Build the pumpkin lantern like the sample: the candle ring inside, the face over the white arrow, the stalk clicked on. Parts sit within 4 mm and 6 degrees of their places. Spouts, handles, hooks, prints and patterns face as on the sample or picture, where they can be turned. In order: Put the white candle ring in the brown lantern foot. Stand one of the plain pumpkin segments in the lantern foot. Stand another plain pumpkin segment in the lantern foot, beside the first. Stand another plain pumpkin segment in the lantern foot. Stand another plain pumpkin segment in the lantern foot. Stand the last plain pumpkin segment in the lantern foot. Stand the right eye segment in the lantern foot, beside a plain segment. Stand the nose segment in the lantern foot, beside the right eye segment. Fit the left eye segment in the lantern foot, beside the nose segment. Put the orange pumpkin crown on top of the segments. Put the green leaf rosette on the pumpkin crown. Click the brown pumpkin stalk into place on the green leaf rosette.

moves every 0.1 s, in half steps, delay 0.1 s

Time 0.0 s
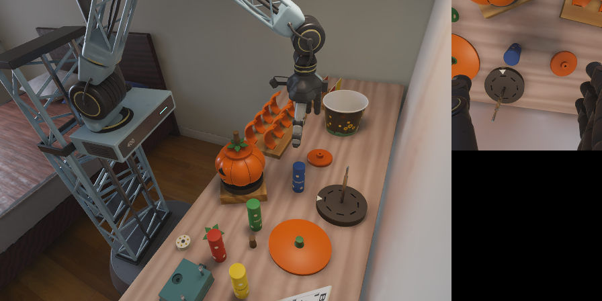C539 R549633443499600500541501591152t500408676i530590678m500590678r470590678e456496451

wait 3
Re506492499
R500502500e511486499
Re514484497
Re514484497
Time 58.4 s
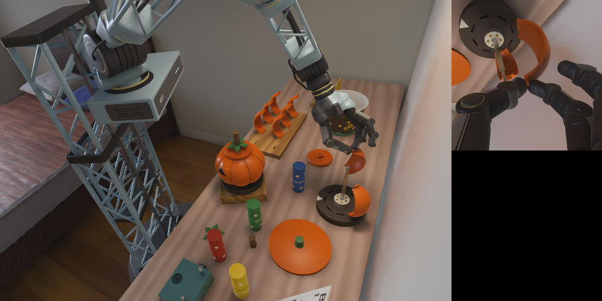C539 R581644419534584458594469514000t500489675i530551678m500512676r470550678e499501396

R532554458479564515500e590596553
R523554466480552511500e577590548
R512540479487532505500e550556542
R506518492492516502500e528522533
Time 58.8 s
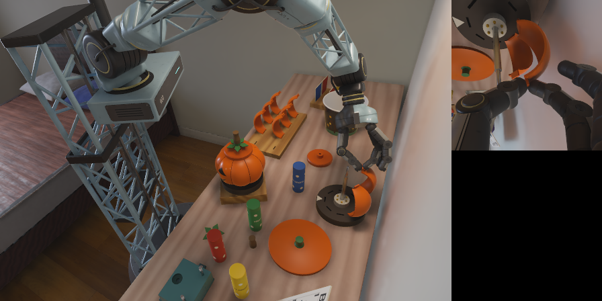C539 R586653410504580441595478477000t500489675i530551678m500512676r470550678e516519405

R502504498
R502502498498502500500
hold
hold
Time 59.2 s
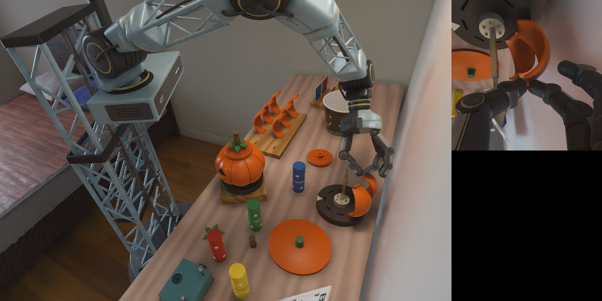C539 R587657407495577437592479467000t500489675i530551678m500512676r470550678e519522409

R500500502
hold
R500502498
R499504494
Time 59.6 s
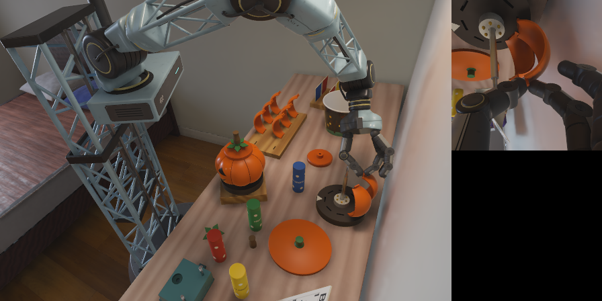C539 R587657407495577437592479467000t500489675i530551678m500512676r470550678e519522409

R498506492
R499506496
R500504500
R498504500
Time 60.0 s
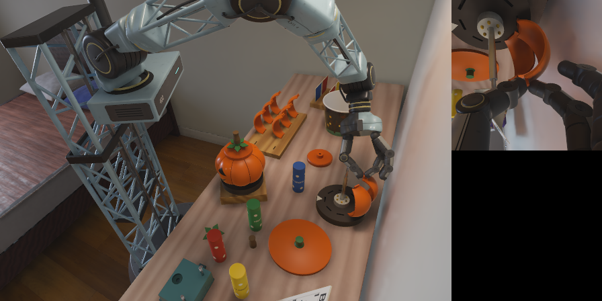C539 R587658406495577437592479467000t500489675i530551678m500512676r470550678e519523409

R498506500
R500508500
R500508500
R500504500
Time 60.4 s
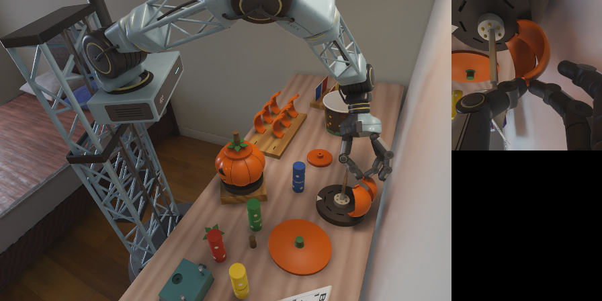C539 R587659406495577437592479467000t500489675i530551678m500512676r470550678e520523409

hold
hold
R498504502500500498500
R497508503497500497500
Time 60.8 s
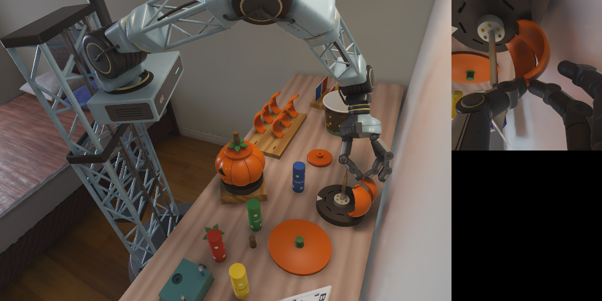C539 R587660406495577437592479467000t500489675i530551678m500512676r470550678e520524409

R497512503
R497510503498500498500
R497508503498500498500
R496506501
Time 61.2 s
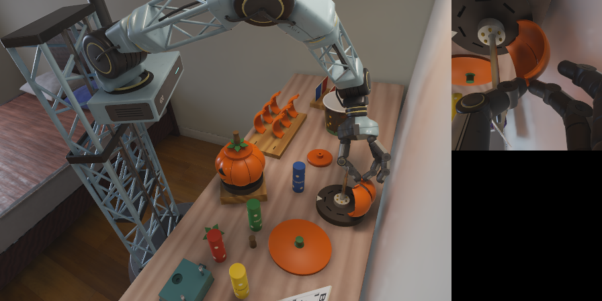C539 R586662407496576435592477467000t500489675i530551678m500512676r470550678e521525410

R498504500500500498500
hold
hold
Rt500501500m500506499
hold
